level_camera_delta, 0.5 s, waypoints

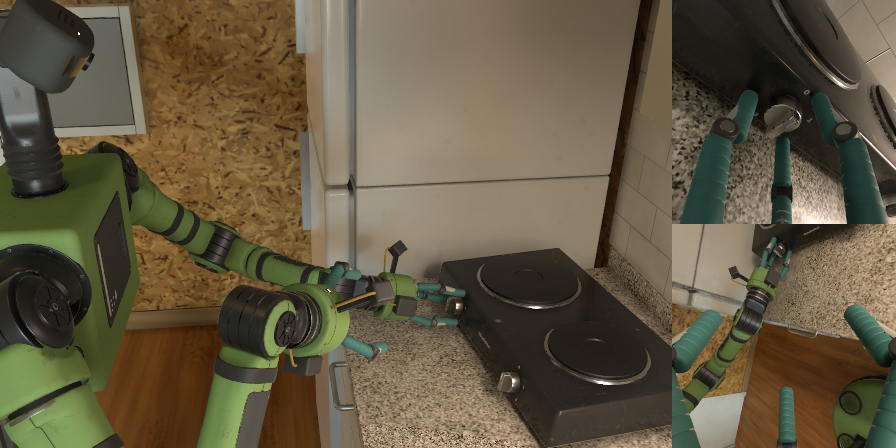R 14 498 752, 43 49 76, 69 35 -63, 102. L 207 684 1077, 94 29 21, 33 -91 -24, 52. Camera 730, 0 43 90, 100 1 0

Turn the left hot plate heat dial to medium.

R500500500 L501500500500500500472
